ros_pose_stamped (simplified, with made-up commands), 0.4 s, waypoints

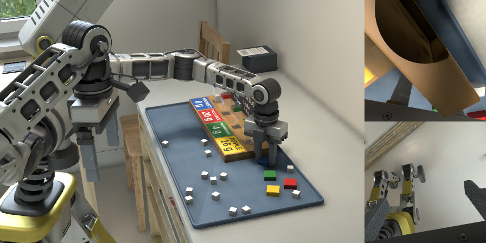R 260 -292 1177, 0 0 -100, 0 -100 0, 110. L 537 229 871, 0 0 -100, 89 -45 0, 31. Base. Camera 548 -1032 1624, -17 88 -45, 99 16 -6
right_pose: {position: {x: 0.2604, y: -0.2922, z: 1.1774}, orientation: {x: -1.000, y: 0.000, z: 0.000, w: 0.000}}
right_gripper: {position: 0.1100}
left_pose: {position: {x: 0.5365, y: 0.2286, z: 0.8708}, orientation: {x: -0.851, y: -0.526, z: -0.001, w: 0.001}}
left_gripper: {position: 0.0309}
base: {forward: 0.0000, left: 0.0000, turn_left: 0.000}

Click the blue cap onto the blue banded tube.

right_pose: {position: {x: 0.2609, y: -0.2918, z: 1.1771}, orientation: {x: -1.000, y: 0.000, z: 0.000, w: 0.000}}
left_pose: {position: {x: 0.5365, y: 0.2286, z: 0.8872}, orientation: {x: -0.851, y: -0.526, z: -0.001, w: 0.001}}
left_gripper: {position: 0.0182}
base: {forward: -0.0002, left: 0.0000, turn_left: 0.000}
